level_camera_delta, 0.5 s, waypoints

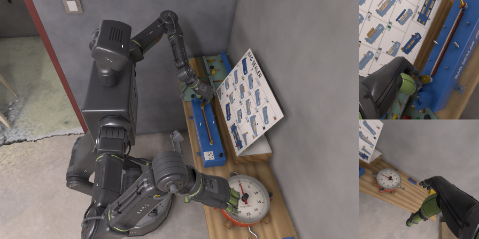R 97 666 258, 0 100 0, 100 0 5, 96, tips 15 -12 123, 21 106 124, 4 106 125, -13 107 122, -28 104 102. L 158 1011 913, 10 97 22, -94 2 35, 0, tips 12 -40 121, 19 -53 126, 6 -45 62, -10 -43 55, -23 -42 50. Base. Camera 1095, 2 79 62, 100 -3 0

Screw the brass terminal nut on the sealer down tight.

R501501499 L498501498500500501521t503520503i497481500m500502512r500503509l502503509 B500500500
